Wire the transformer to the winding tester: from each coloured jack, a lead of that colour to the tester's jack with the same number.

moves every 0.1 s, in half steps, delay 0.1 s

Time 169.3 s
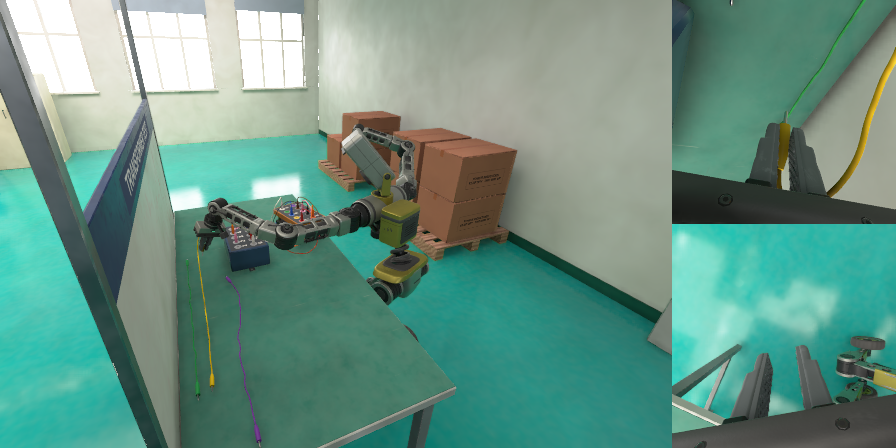C527 R538651742509598518588500453025e599620715 L364684549457590502425466443011e454657529

L514480505460550494500
L514478507460548492500
L518474509460546490500
L523468515460538490500
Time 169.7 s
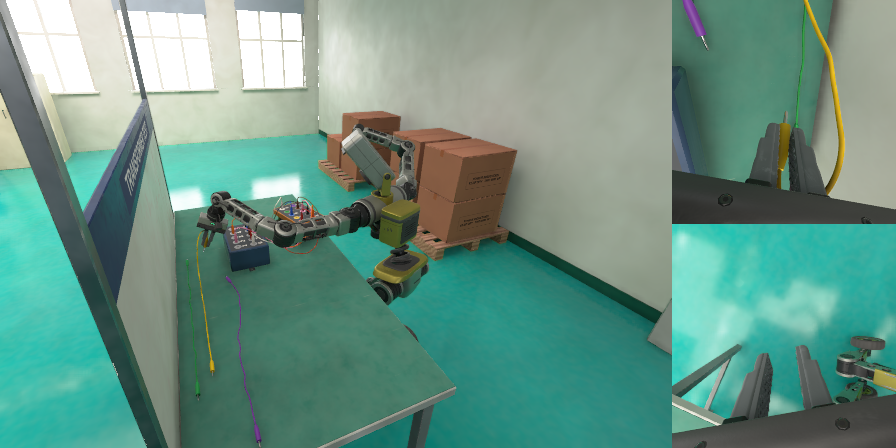C527 R538651742509598518588500453025e599620715 L367680550460591490410459485011e452655531

L532454532466518492500
L538444544474494495500e486476533
L535448548490466503500
L530460544505448514500
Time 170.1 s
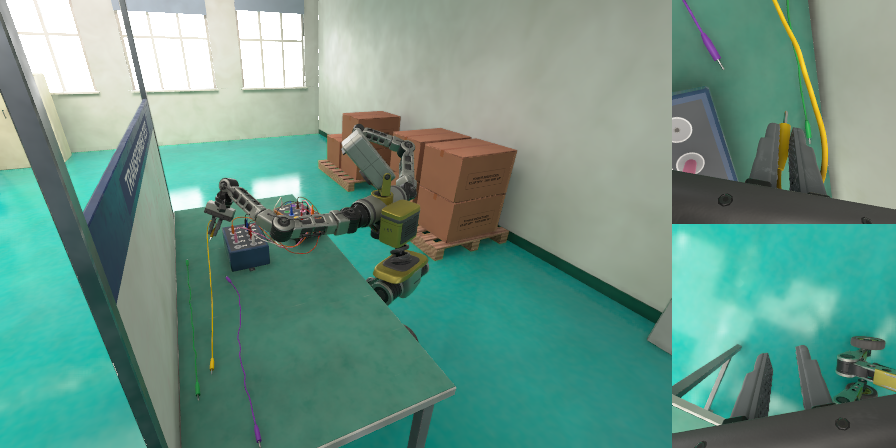C527 R538651742509598518588500453025e599620715 L373671556463590475407463503011e450652536

L522472537515440521500
R500500500 L518476533519440521500
L516478533521440523500
L514480533523440523500e497488514
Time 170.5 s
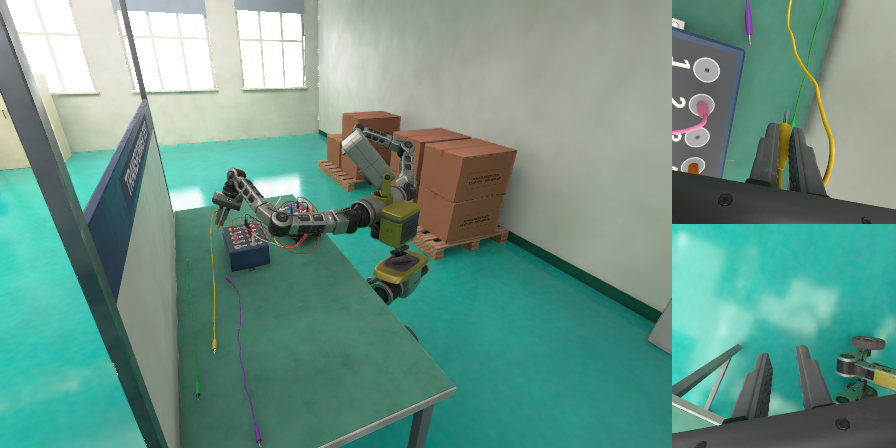C527 R538651742509598518588500453025e599620714 L379663565464587467423452458011e448650542

L514482531523442523500e499476510
L514480531521442525500e501470510
L514482529521442525500e501472510
L514484529523442525500e504474508
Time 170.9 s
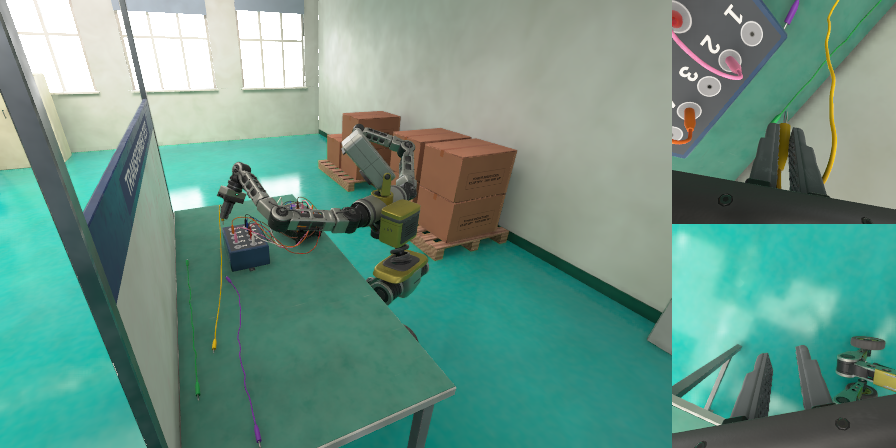C527 R538651742509598518588500453025e599620715 L382659571463586464459450424011e447646545

L514486529523442525500e503474510
L512488529523442525500e503474512
L513490527523442525500e501478514
L513494525523442527500e501482512
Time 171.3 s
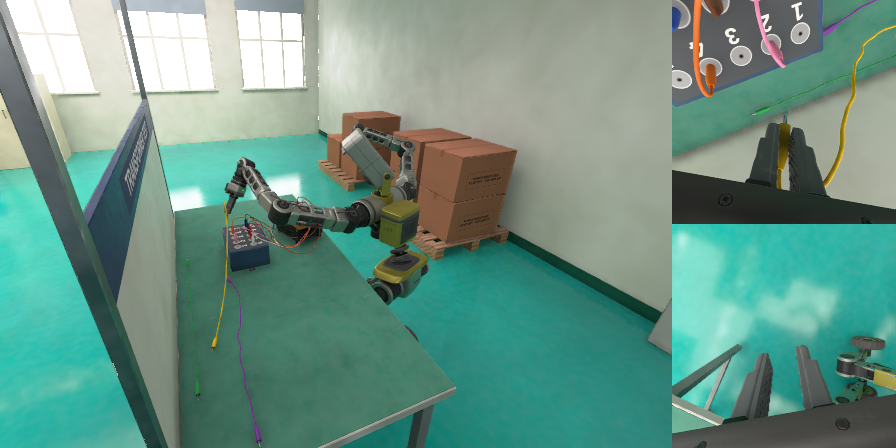C527 R538651742509598518588500453025e599620715 L385656578463585463504461408011e448640547

L513502523523442527500e502488508
L509510519523442527500e500494506
L505528512523442527500
L504550508523446527500
